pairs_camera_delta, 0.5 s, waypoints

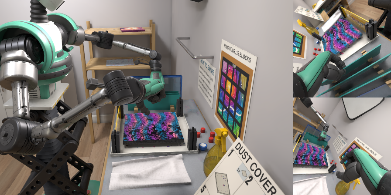R 11 25 753, 24 65 72, 40 -74 53, 17, tips 15 24 124, 16 69 126, 7 44 74, -10 40 66, -21 39 60. L 40 -6 1341, 2 85 53, -4 -53 85, 0, tips 15 -41 123, 22 -52 124, 6 -52 125, -10 -41 58, -21 -40 53. Base. Camera 613, -2 -92 -39

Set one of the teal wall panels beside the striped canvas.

R: position x=+0 y=+0 z=+0 grip=-1 thumb thumb_x=+1 thumb_y=+0 thumb_z=+0 index index_x=+0 index_y=+0 index_z=+0 middle middle_x=+0 middle_y=+0 middle_z=+0 ring ring_x=+0 ring_y=+0 ring_z=-1 little little_x=+0 little_y=+1 little_z=-1 | L: position x=-6 y=-60 z=-48 rotation rx=-0.3 ry=-0.1 rz=+0.4 thumb thumb_x=+8 thumb_y=-44 thumb_z=-30 index index_x=-4 index_y=+22 index_z=-13 middle middle_x=-3 middle_y=+24 middle_z=-16 ring ring_x=-1 ring_y=-2 ring_z=-2 little little_x=+0 little_y=-2 little_z=-2 | base forward=+0 left=+0 turn_left=+0.0
